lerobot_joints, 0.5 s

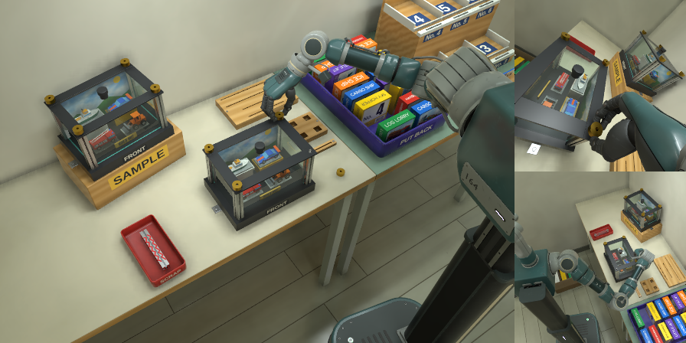R joints -39 35 59 95 77 -69 -44, 235 -577 183, 1 3 -100, 100 1 1, 17, tips 14 29 123, 25 63 125, 7 59 124, -10 43 56, -22 42 51. Torso joints 849. Base. Camera 642 319 1130, -22 -59 -78, -93 36 0
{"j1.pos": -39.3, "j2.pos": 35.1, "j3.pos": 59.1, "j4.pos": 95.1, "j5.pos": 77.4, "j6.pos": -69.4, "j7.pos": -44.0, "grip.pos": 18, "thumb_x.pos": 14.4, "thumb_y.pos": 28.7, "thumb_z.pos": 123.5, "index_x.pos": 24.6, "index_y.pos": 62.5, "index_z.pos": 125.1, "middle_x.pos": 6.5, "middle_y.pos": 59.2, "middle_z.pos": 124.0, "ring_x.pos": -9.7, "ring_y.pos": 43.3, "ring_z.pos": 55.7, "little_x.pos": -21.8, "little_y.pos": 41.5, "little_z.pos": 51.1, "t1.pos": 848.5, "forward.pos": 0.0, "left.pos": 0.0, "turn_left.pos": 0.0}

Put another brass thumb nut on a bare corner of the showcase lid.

{"j1.pos": -39.3, "j2.pos": 34.9, "j3.pos": 59.2, "j4.pos": 95.4, "j5.pos": 77.2, "j6.pos": -69.2, "j7.pos": -43.4, "grip.pos": 31, "thumb_x.pos": 14.3, "thumb_y.pos": 20.6, "thumb_z.pos": 123.8, "index_x.pos": 23.9, "index_y.pos": 71.3, "index_z.pos": 125.4, "middle_x.pos": 6.6, "middle_y.pos": 68.9, "middle_z.pos": 124.1, "ring_x.pos": -9.7, "ring_y.pos": 42.3, "ring_z.pos": 56.7, "little_x.pos": -21.1, "little_y.pos": 40.8, "little_z.pos": 51.8, "t1.pos": 848.5, "forward.pos": 0.0, "left.pos": -0.1, "turn_left.pos": 0.0}
